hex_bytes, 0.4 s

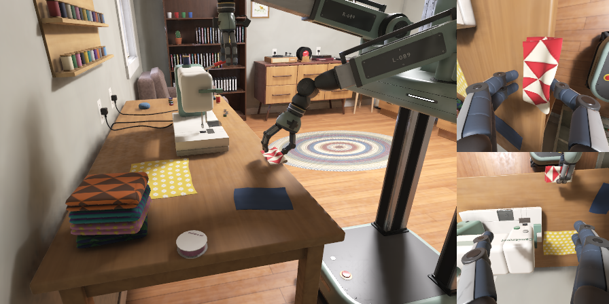R -6 94 1063, 0 100 0, 21 0 -98, 126, tips 0 -75 146, 12 74 147, -12 74 147. L 156 405 961, -45 89 -8, 88 45 14, 47, tips 0 33 146, 12 -31 147, -12 -32 147. Camera 432, -1 39 92, 100 2 0

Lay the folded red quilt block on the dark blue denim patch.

8008008008008008000008008008008008008008008008008058327F5800800800BCB8007AE80180084F80180084F801
